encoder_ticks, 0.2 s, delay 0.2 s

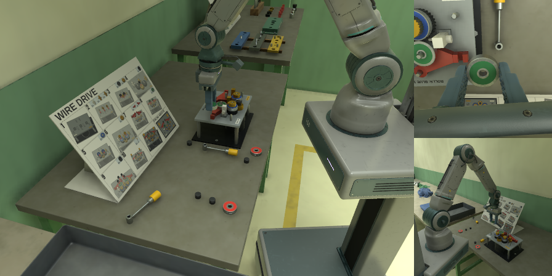R joints 13 29 -10 118 9 34 -12, 469 -157 168, 0 0 -100, 29 96 0, 38. Torso joints 594. Base. Camera 512 746 677, -3 -81 -58, -100 4 -1
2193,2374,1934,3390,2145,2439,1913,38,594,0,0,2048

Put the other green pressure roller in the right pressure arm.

2334,2363,1914,3363,2141,2477,1783,0,594,0,0,2048
